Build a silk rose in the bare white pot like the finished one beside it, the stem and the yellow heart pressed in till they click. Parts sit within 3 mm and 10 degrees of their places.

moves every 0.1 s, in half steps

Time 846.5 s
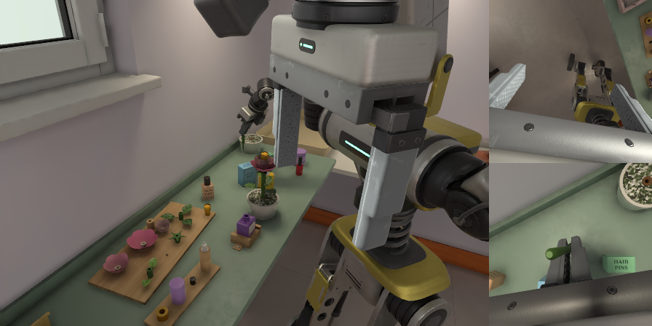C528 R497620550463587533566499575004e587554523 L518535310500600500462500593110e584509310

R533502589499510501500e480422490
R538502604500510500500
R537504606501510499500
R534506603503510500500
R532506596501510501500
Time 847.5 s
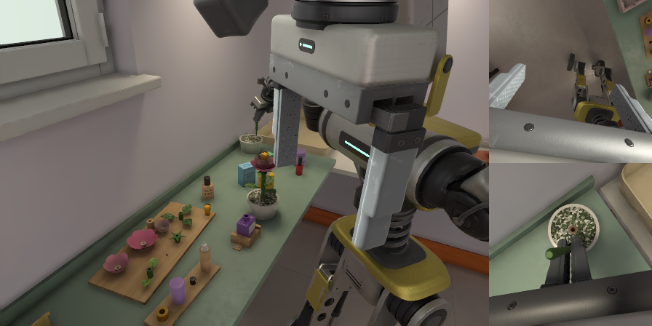C528 R510622589467587538575500566004e581551525 L518535310500600500462500593110e584509310

hold
R486504512
R476510527
R473516533
R477518528
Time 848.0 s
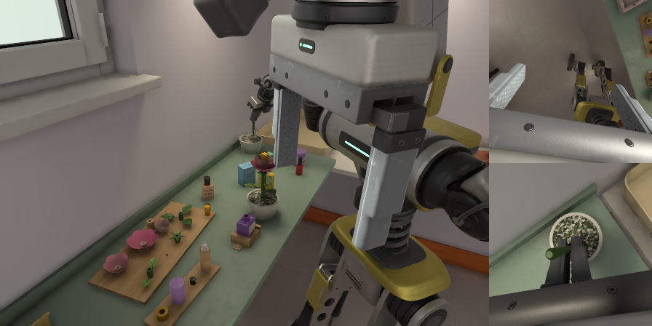C528 R506624594467587537575500566004e576554528 L518535310500600500462500593110e584509310

R487520518501500499500e479520511
R495522506e493518505
R500520500e499510501
R500518500
R500520500
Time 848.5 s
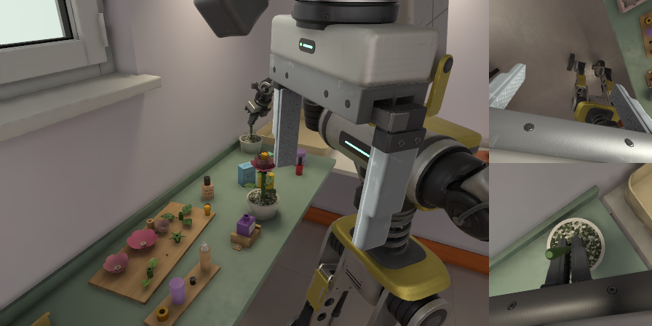C528 R504629596468587538575499566004e573558530 L518535310500600500462500593110e584509310

R500524500
R500526500
R500524500
R500518500
R500514500
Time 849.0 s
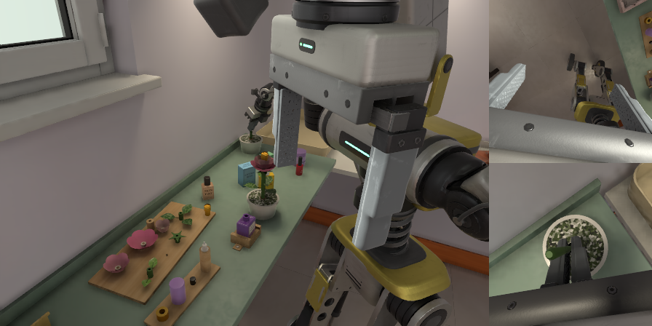C528 R504636596468587538575499566004e571560530 L518535310500600500462500593110e584509310

R500514500
R499516501
R500522503
R499526504
R499528504
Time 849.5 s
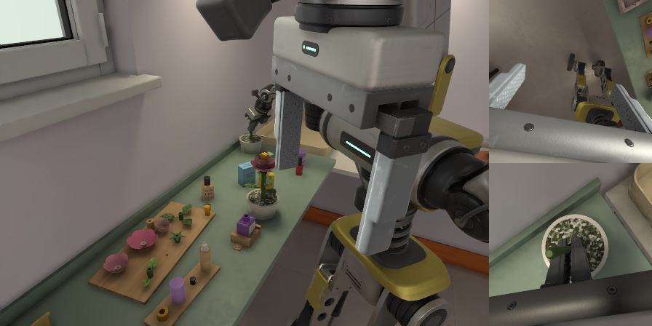C528 R504636596467586538575500566005e571561531 L518535309500600500462500593110e584509310

hold
hold
R499518501
R500510500
R500504500
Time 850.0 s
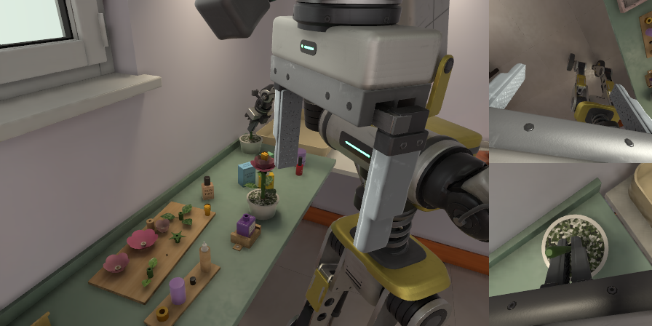C528 R504636596467586538575500566005e571560530 L518535309500600500462500593110e584509310

R500498500
R500496500
hold
hold
R500498500500500500500
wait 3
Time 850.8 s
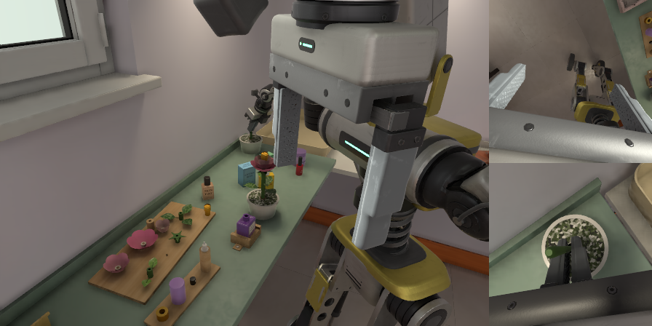C528 R504636596467586538575500566005e571560530 L518535310500600500462500593110e584509310

R501498499500500500519
hold
hold
R500502500
R500500500
R500484500
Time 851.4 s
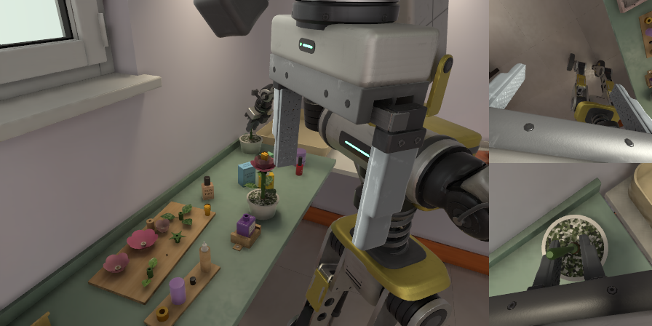C528 R504636596467586538575500566024e571560530 L518535310500600500462500593110e584509310

R501460499
R501438499
R500422500
R500414500e510470492
R499414499e511474491
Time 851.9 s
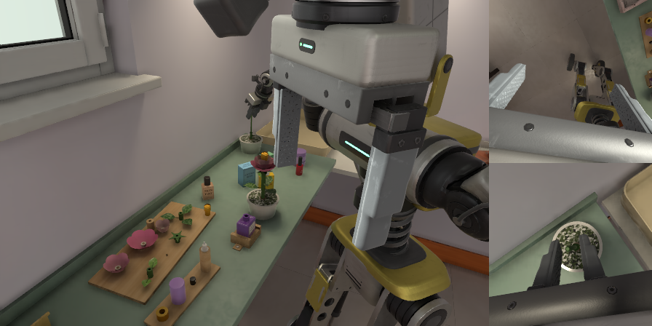C528 R505618596467587538575500566024e574552528 L518535310500600500462500592110e584509310

R495432488
R489456471
R479486446499500499500
R469510424
R464522408499498499500
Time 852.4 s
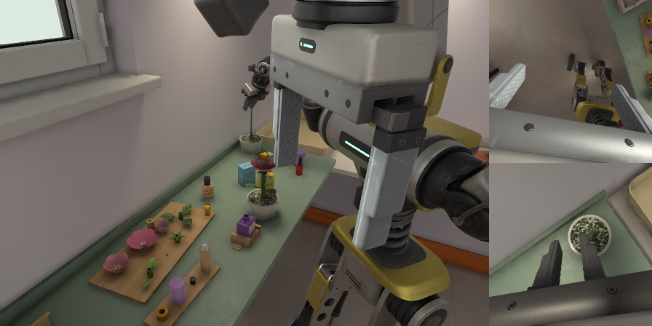C528 R500609585468587538575499566024e576544525 L518535310500600500462500593110e584509310

R462526401e498478493
R461526400499496499500
R461526400
R462528401497498500500
R462528401497498500500
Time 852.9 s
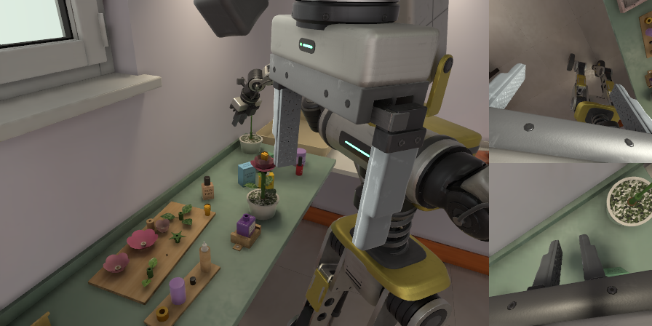C528 R490616558468587536574499568024e573539525 L518535310500600500462500593110e584509310

R462526401499498499500e467508513
R461526400499498499500e460516518
R461526400499498499500e450520520
R462526401499498499500e443524521
R462526401497498500500
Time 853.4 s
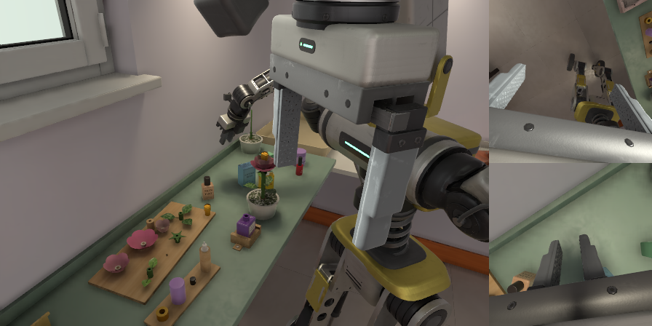C528 R480623530468588535572499569024e560543529 L518535310500600500462500593110e584509310

R459526402497498500500
R462528401499496499500
R462526401
R462526401499498499500
R462526401499498499500
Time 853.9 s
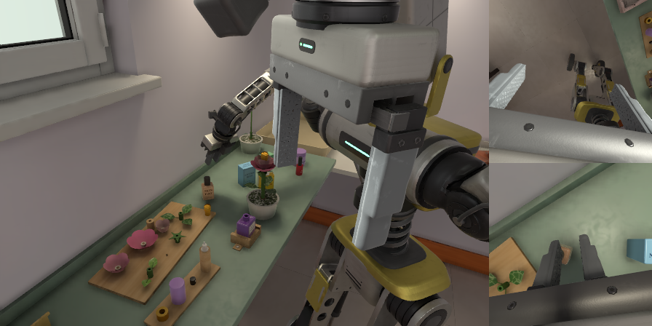C528 R470630503468589533570500571024e536555531 L518535310500600500462500593110e584509310

R462526401499498499500
R461526400499496499500
R461526400
R462526401499498499500
R464526406499498499500
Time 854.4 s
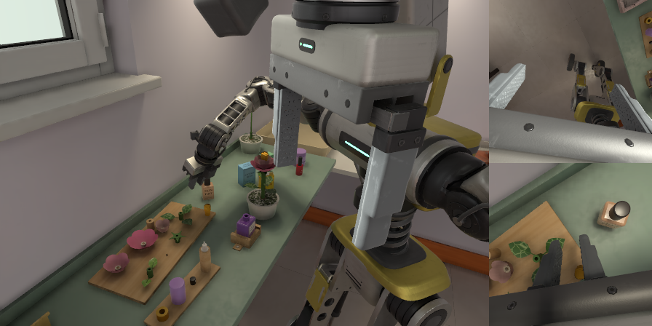C528 R459637476468589531569499573024e510574522 L518535310500600500462500593110e584509310

R465524410497496500500
R472516429e449534449
R483510453e465518464
R492506476
hold
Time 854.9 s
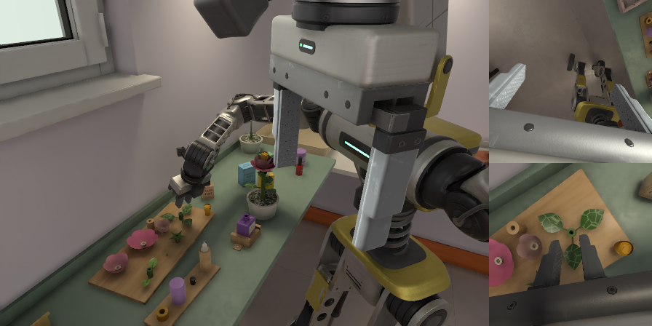C528 R453641459468590530568500574024e498583510 L518535309500600500462500592110e584509310

R500500500
hold
R500502500
R495510506
R488522513
R484532518
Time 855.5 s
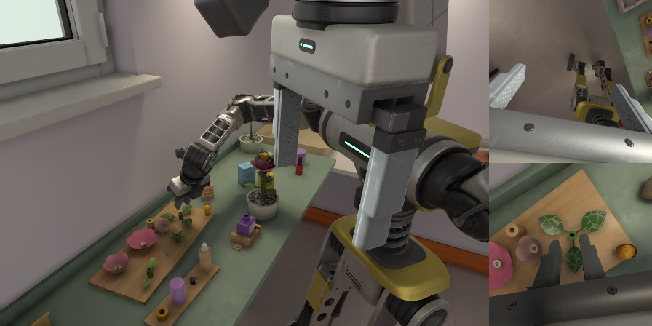C528 R452644461467590529568500574024e498583510 L518535310500600500462500593110e584509310

R485538516
R491536510
R497532503
R500528500
R500522500
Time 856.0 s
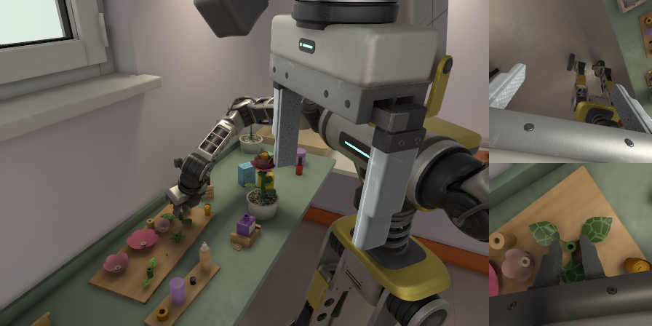C528 R450653463468590530568500574024e499586510 L518535310500600500462500593110e584509310

R500512500
R500504500
hold
hold
R500500500500500500497
hold
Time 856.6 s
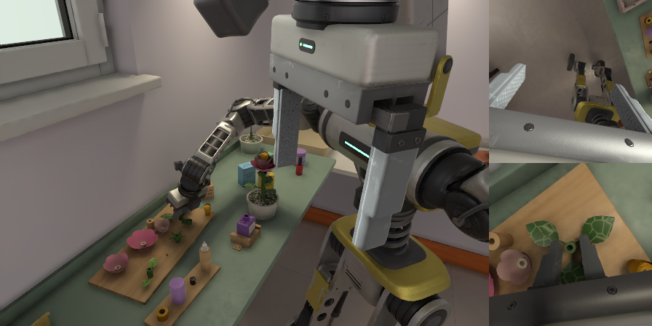C528 R450655463467590529568500574021e499587509 L518535310500600500462500593110e584509310

R500500500500500500497
hold
R500500500500500500497
hold
R500500500500500500497
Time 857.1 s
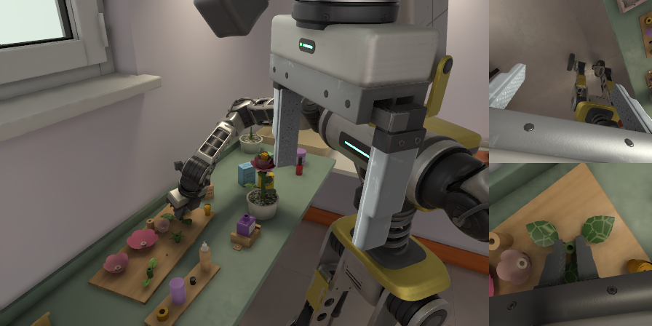C528 R450655463467590529568500574013e499587509 L518535310500600500462500593110e584509310

hold
R500500500500500500497
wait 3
R500480500500500500497
R501462501
R505452507
